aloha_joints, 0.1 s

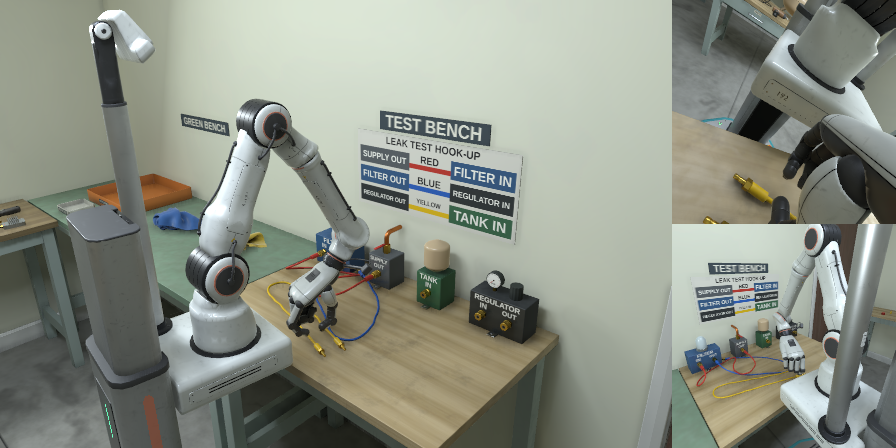R joints 0 19 131 -16 79 164, 316 2 45, 0 -1 -100, -98 18 0, 13, tips 24 42 154, 25 91 157, 9 62 105, -14 57 94, -31 55 84. Torso joints 531. Base. Camera -395 -1084 874, 55 75 -37, 80 -60 -3
[0.001, 0.337, 2.284, -0.276, 1.375, 2.856, 0.10, 0.024, 0.042, 0.154, 0.025, 0.091, 0.157, 0.009, 0.062, 0.105, -0.014, 0.057, 0.094, -0.031, 0.055, 0.084, 0.531, 0.000, 0.000, 0.000]

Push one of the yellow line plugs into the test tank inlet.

[0.037, 0.367, 2.297, -0.265, 1.320, 2.849, 0.10, 0.024, 0.043, 0.154, 0.025, 0.091, 0.157, 0.009, 0.062, 0.104, -0.014, 0.057, 0.093, -0.030, 0.055, 0.084, 0.531, 0.000, 0.000, 0.000]
